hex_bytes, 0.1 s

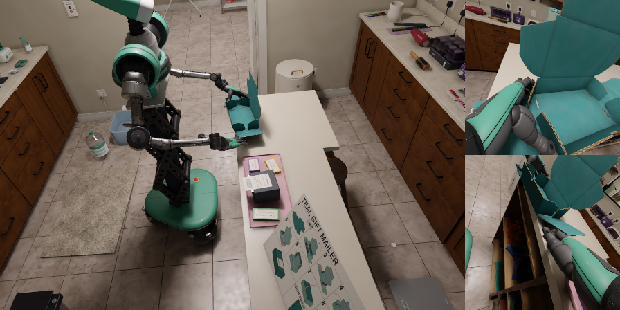R -102 1126 1196, 5 100 5, 55 -7 83, 30, tips 55 104 74, 26 143 97, 4 153 102, -17 145 97, -40 123 85. L -59 1099 1587, 12 65 -75, -98 -3 -18, 96, tips 15 29 111, 21 -126 110, 4 -125 111, -12 -122 112, -25 -107 101. Base. Camera 2007, -6 68 73, 100 8 0

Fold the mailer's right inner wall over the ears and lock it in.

7A98447C8817805758B17800800800800800800800800800800800800800800800800800800800800800000800800800800800800800800800800800800800800800800800800
